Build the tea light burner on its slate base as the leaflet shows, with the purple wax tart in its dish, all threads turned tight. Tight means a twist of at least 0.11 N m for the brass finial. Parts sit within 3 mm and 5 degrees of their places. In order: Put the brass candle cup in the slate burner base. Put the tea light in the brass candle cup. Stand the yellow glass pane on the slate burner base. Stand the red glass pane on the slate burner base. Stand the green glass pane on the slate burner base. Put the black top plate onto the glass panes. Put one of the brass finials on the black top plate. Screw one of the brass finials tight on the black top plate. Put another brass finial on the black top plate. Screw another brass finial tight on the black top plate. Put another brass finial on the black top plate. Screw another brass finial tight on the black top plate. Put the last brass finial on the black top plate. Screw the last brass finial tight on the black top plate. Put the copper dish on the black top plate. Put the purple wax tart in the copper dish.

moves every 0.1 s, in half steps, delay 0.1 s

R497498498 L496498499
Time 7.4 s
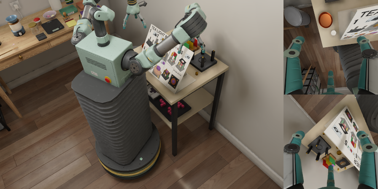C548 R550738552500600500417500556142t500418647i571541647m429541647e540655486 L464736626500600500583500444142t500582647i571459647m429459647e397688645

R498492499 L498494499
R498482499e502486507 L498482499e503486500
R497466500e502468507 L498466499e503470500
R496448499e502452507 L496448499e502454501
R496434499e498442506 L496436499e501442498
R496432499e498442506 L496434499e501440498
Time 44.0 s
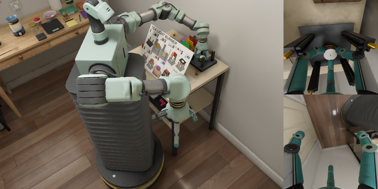C548 R514707391500600500513500599142t500418647i571541647m429541647e450624371 L578791590509599506548490587033t500523646i521487646m478488647e511702604

L497504499
Li491506497m512506495
hold
hold
hold
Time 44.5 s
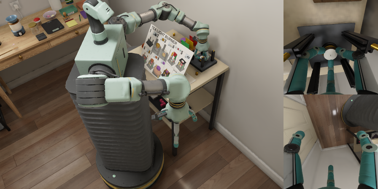C548 R514707391500600500513500599142t500418647i571541647m429541647e451624371 L578792590509599507548490587033t500523646i521488645m478488647e512703603

Lt500495498i494503498m508504497
Lt500499500i499501500m501501500
Lt500501500i501499500m499499500
Lt500502500i502499500m498499500
Lt500503500i503498501m497498500
Lt500503500i504498501
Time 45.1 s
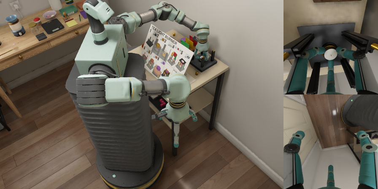C548 R514707391500600500513500599142t500418647i571541647m429541647e451624371 L578793590509599507548490587036t500525647i522488645m476487647e512703603

hold
Li505497502
L496492500
L496478500i506496502
L496454502
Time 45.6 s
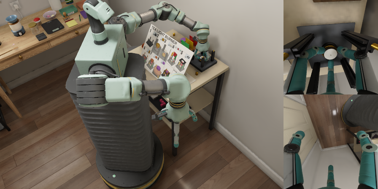C548 R514707391500600500513500599142t500418647i571541647m429541647e451624371 L578793590509599507548490587040t500528647i522487644m474485647e512703603

L499422503t500501500i500500501
L501398506498500501500
L505380511495500504500t500501500i498501500
L509374518494500510500t500501500
L511374523491500513500
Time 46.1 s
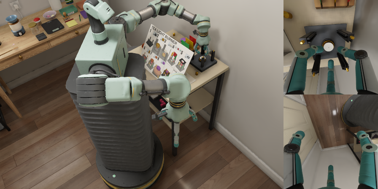C548 R514707391500600500513500599142t500418647i571541647m429541647e450624371 L579778591508599506549491587044t500529647i526485647m474485647e510695607

L511388523491500513500
L510412520492500511500
L506438513
L502464508497500504500
hold
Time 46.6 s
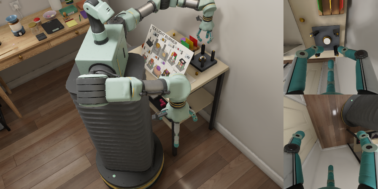C548 R514707391500600500513500599142t500418647i571541647m429541647e450624371 L581757595501600500549499587044t500530647i526485647m474485647e511686606

hold
hold
hold
B497502494
B491506483
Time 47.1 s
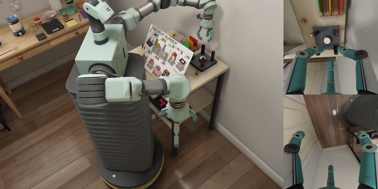C548 R514707391500600500513500599142t500418647i571541647m429541647e450624371 L581755596500600500549500587044t500530647i526485647m474485647e512685605

B484512470
L492494502 B477517457
B470521445
B465525436
B462529429
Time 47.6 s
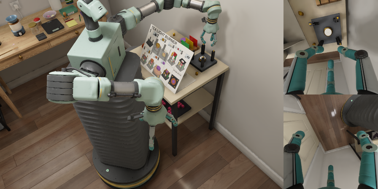C548 R493708389500600500525500597142t500418647i571541647m429541647e426624377 L585755584500600500559500580044t500530647i526485647m474485647e517685603

B461530425
B460531424
B461530426
B463528430
B467525437
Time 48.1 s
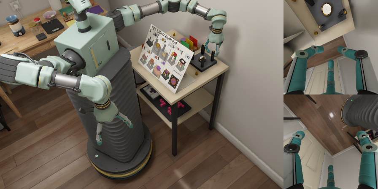C548 R442707397500600500552500585142t500418647i571541647m429541647e380624401 L587755555500600500580500559044t500530647i526485647m474485647e527685594

B472521446
B477516457
B484511471
B492506485
hold
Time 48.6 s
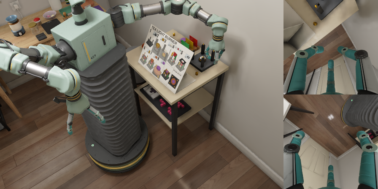C548 R416707407500600500565500576142t500418647i571541647m429541647e353624424 L585755541500600500589500546044t500530647i526485647m474485647e533685586

hold
hold
hold
hold
hold
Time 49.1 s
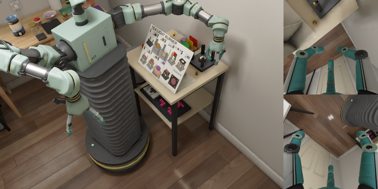C548 R416708406500600500566500575142t500418647i571541647m429541647e352624425 L586755539500600500589500546044t500530647i526485647m474485647e533685586

hold
hold
L496498502t500499500m502501499
L491500523t500495500i496503500m506503499
L481500552500498500500m505502500
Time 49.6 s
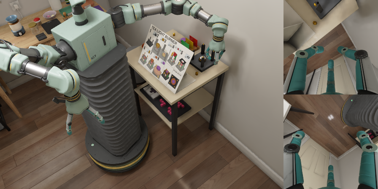C548 R416707407500600500566500575142t500418647i571541647m429541647e352624425 L585755540500600500589500545043t500530647i526485647m474486647e533685586

L472504588501496498500t500495500i496503500m504502500
L464508618501494498500t500495500i496502500m504502500
L459512634t500495500i496502500m504502500
L455514640501494498500t500498499i497502499m503502499
L454512642t500495498i493504497m507504497
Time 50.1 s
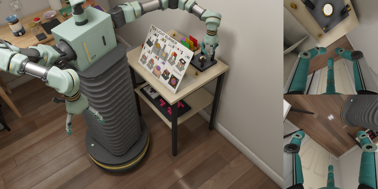C548 R416707407500600500566500575142t500418647i571541647m429541647e352624425 L580757560501600501588499548027t500521647i519489647m481489647e528685604

L454512642501494498500t500499499i498501499m502501499
L454512642500494500500t500496499i496502498m504502498
L454512642500494500500t500494498i494504497m506504497
L455512645501494498500t500493498i493504497m507504497
L455512645501494498500t500504502i504498503m495497503
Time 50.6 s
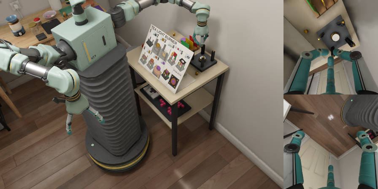C548 R416707407500600500566500575142t500418647i571541647m429541647e352624425 L572760587501600501586498551015t500516645i513492644m487493644e514688627

L453514644501494498500t500507503m493496504
L454516642
L456524634501496498500e429510554
L461534623501496498500e440514544
L471544590501496498500
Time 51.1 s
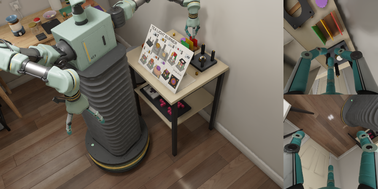C548 R416707407500600500566500575142t500418647i571541647m429541647e352624425 L563764617502600501584497554023t500520647i517491646m483490646e498689643

L479546555
L490532524
hold
L497502501
hold
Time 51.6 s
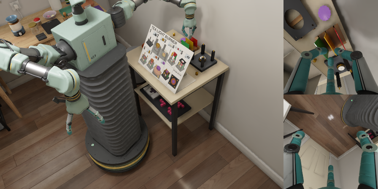C548 R416707407500600500566500575142t500418647i571541647m429541647e352624425 L559772629503600501583497556023t500520647i517491647m483490646e493691647

R495498501
hold
hold
hold
hold
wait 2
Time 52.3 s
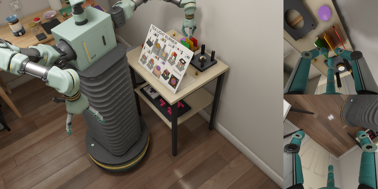C548 R416707407500600500566500575142t500418647i571541647m429541647e352624425 L559772629503600502583497556023t500520647i517491647m483490646e493691647

L496496500
hold
L496496500
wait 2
L496514500
L496532500501498498500
L496546500
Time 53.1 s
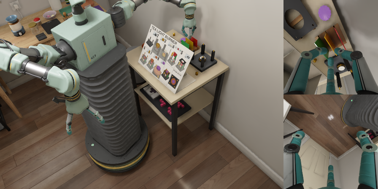C548 R416707407500600500566500575142t500418647i571541647m429541647e352624425 L559772629503600502583497556023t500520647i517491647m483490646e493691647

L497550501
L497546501
L497538501
L497522501
L497510501
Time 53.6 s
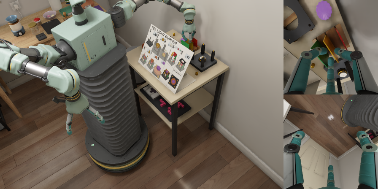C548 R416707407500600500566500575142t500418647i571541647m429541647e352624425 L559782629503600502582496556023t500520647i517491647m483490646e496691645

hold
hold
hold
Lt500496500i496502500m503502500
Lt500495500m504502500
Lt500495500i495502500m504502500
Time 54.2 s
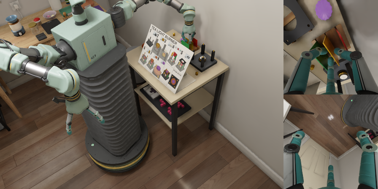C548 R416707407500600500566500575142t500418647i571541647m429541647e352624425 L559785629504600502582496557022t500519647i516491647m483491647e497691644

Lt500495500i495502500m504502500
Lt500495500i496503500m504502500
Lt500495500i495503500m504503500
Lt500495500i495503500m504503500
Lt500500499i499500500m505503500
